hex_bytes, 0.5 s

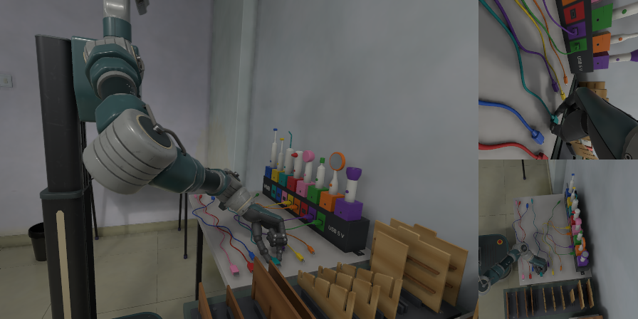R 109 340 537, 22 79 -58, 93 0 36, 5, tips 15 33 125, 15 62 127, 6 43 74, -10 40 66, -22 39 60. Base. Camera 355, 1 17 99, 100 -6 0

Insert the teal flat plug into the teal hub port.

7C57E1765800800800FFF80C8747D381179C7D48018007D88018007D980B8007D8800800800
